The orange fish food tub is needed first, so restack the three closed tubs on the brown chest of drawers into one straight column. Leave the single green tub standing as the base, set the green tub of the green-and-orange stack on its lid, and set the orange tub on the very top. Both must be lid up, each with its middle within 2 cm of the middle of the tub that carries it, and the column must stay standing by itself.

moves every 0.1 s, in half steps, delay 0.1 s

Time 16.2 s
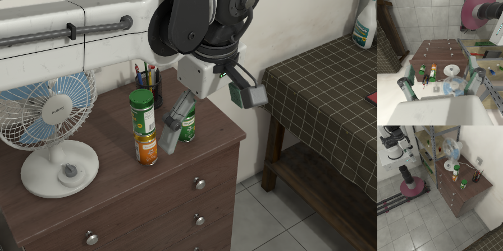C542 R504620383494599513424504435126e412538294

hold
R498504507499496498500
R493510520501488496500
R487518538500476494500
R482526558502464491500
R479530570503456489500
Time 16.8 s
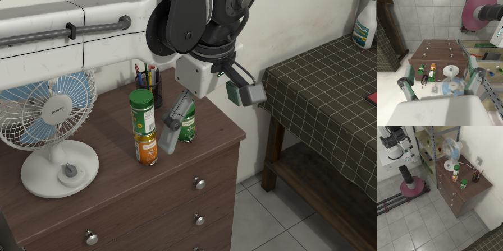C542 R503622387495599512430505429126e413538295

R477534576503454487500
R477534576503452487500
R477536576503452487500
R477536576503452487500
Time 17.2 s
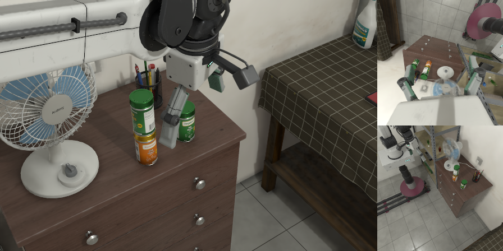C542 R500627397499599513448510415126e416538298

R475536577505452486500
R475536577505452486500
R475534579505452486500
R475534577503452487500
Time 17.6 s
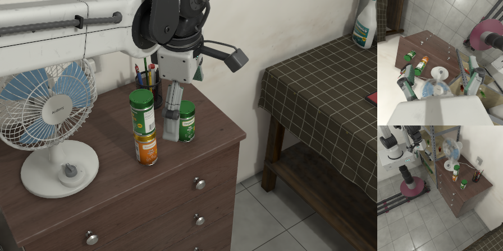C542 R496633410502599514473515405126e419539304

R475534577503452487490
R477536576503452487500
R477536576503452487479
R477534576503454487500
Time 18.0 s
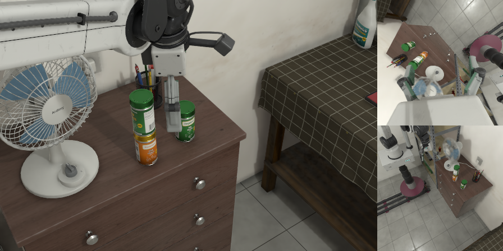C542 R492638422506598517501517401126e422540310

R475534579503454487469
R475534577503452487500
R475536579505452486500
R475536577505452486500
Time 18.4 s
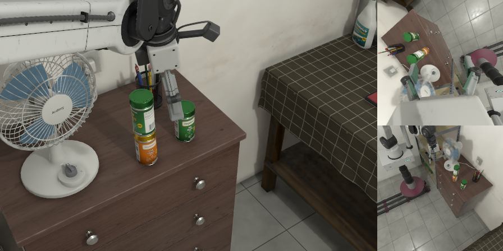C542 R488644435508598520528517405106e425542318

R475536577505452486500
R475534577503452487500
R475536577503452487500
R472536576503452487500
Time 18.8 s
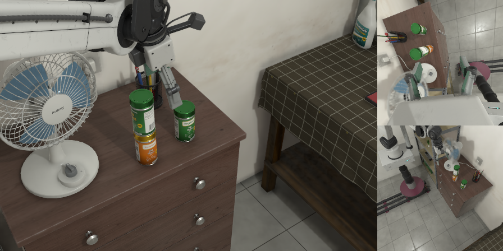C542 R484650447510597524554515417095e427544326

R470538574503452487500
R467540571503452487500
R465542569503452487500
R462544568503452487500
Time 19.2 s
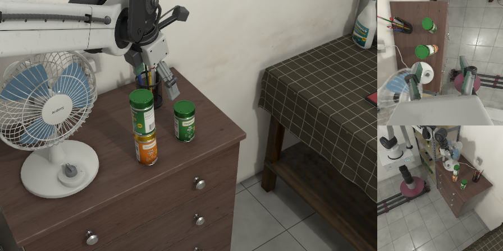C542 R479656460510596528575511435095e428548335

R459544565503452487500
R456548559503452487500
R452548554505452486500
R452546544503458489500
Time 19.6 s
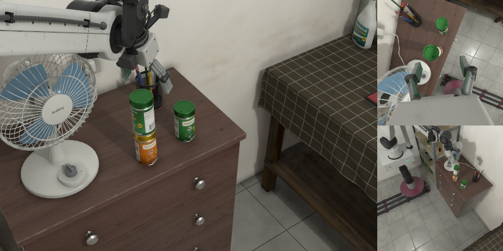C542 R473663470509594532590506457095e429552344

R457538534504464491500
R470526520502476493500
R484516510501486496500
hold
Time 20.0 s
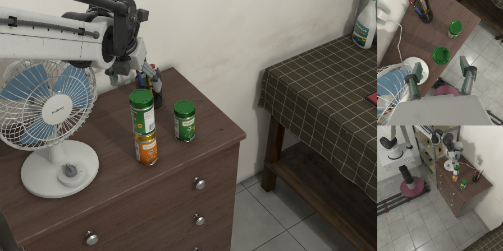C542 R465670477508593535598500479095e428555349

R499502502
hold
hold
R502510501
R507526502
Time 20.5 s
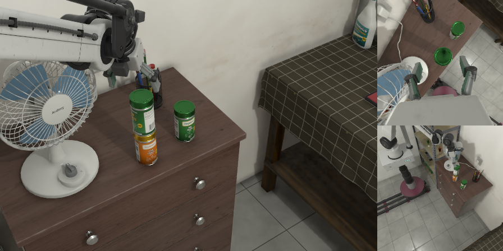C542 R465671477508593535598500480095e428555350

R512550507
R515572510501502502500
R512590515
R508600516
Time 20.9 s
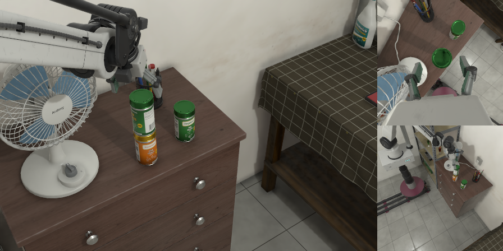C542 R467679478507593535598500480095e430559355

R506590515
R504574514500500500485
R503552510
R502536506
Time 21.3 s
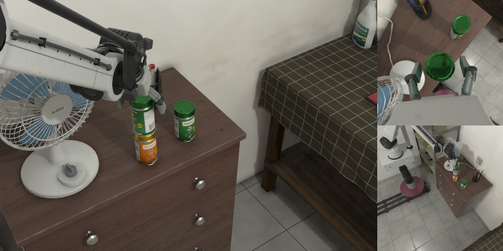C542 R468693481507593536598500480089e433566363

hold
hold
R500502500
R500500500500500500475
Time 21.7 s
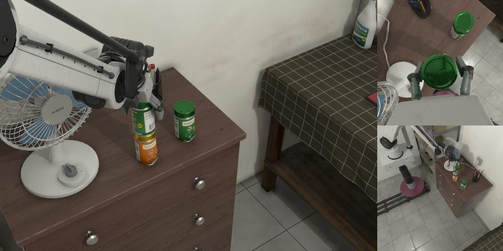C542 R468696481507593536598500480080e433567364

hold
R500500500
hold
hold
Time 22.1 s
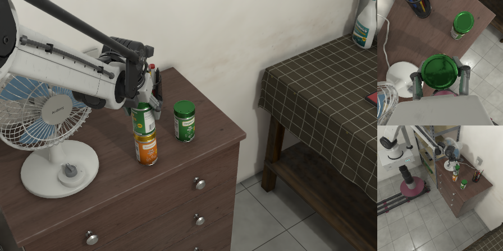C542 R468696481507593536598500480058e433567364

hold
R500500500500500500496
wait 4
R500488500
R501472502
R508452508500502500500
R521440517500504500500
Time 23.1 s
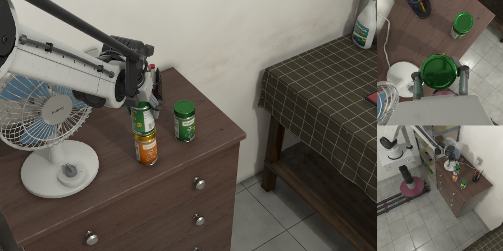C542 R468695481507593536598501480058e433566364

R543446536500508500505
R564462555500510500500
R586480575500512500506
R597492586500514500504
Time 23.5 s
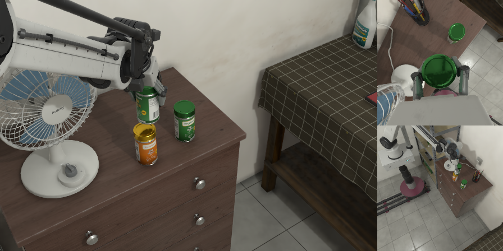C542 R473686486508593535597501476060e434566363

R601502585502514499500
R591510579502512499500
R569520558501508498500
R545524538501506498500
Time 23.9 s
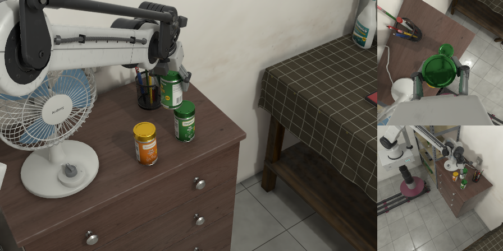C542 R489686499510594534595501469060e441577372

R522520519
hold
hold
R500502500
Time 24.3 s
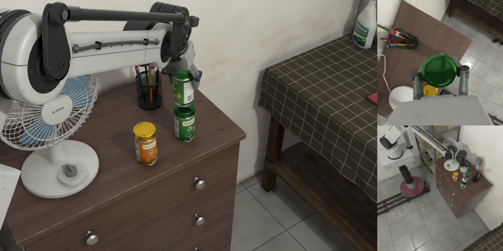C542 R495689504512593534594500467058e444582376

hold
hold
R500510500
R502518499
R502526499
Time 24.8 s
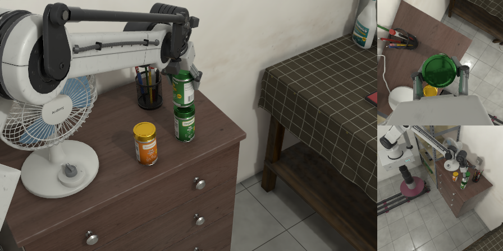C542 R495690504512593534594500467058e444583376

R502528499
R499524498499500498500
R499518498
R500510500
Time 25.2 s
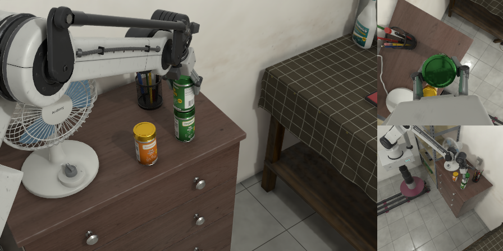C542 R495695504512593534594500467058e445585377

R500506500500500500536
hold
hold
hold
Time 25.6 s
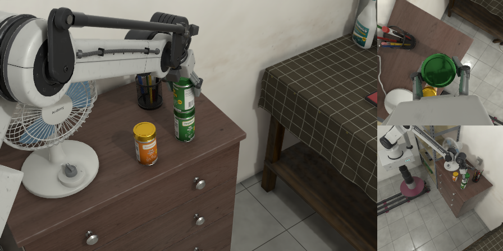C542 R495695504513593534594499467069e445585377

hold
hold
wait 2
R497498488
R491498475
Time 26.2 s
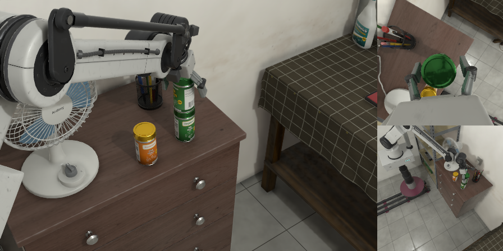C542 R495695504513593534594499467095e445585377

R481494453
R472494433498498501500
R453498417
R435504410498496501500
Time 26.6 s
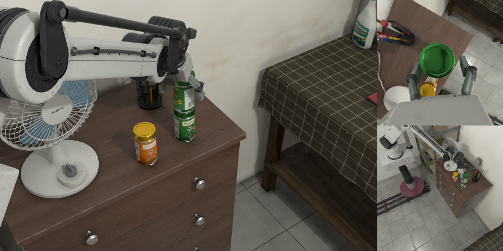C542 R493695498513593534594499467095e443580374

R415514415
R406520426499494502500
R407522438
R414522450499496502500
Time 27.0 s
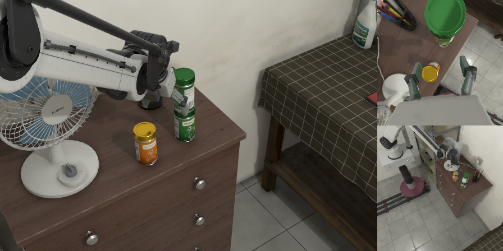C542 R481696485512593534595499469095e438571367

R432518462
R449514472
R471508485
hold
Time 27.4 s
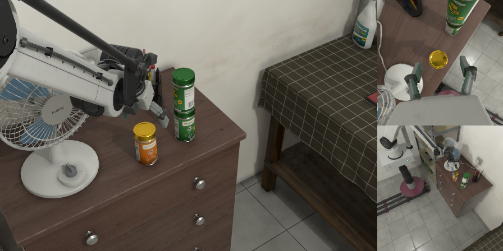C542 R469699478511593534596500470095e433567364

hold
R500500500500498500500
hold
R500500500
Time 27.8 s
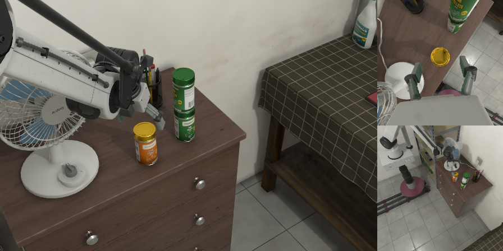C542 R467700477510593534596500471095e432566364

hold
R500506500
R501518502
R502536506
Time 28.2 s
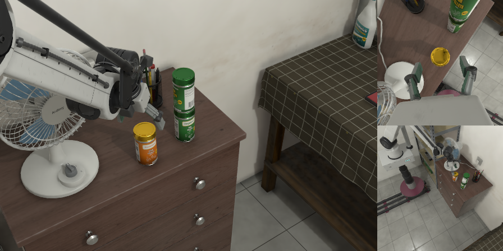C542 R467701477510593534596500471095e433567365

R503560512
R504580515
R505594517
R504592515
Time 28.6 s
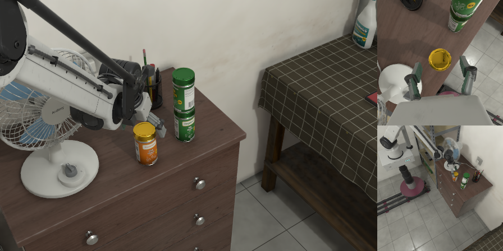C542 R467710478510593534596500471095e434571369

R503578512
R503558510500502500485
R502540506
R501526504
